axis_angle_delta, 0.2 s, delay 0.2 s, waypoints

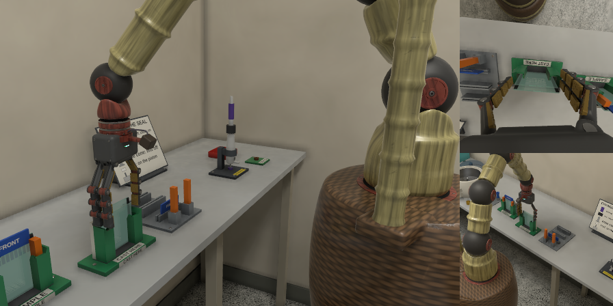R 469 404 909, 0 0 -100, -49 87 0, 108. Camera -266 746 1266, 71 -64 -28, -67 -75 1

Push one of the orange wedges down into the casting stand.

position: 0.0 0.0 0.4; rotation: 0.83 0.55 0.07 0.4
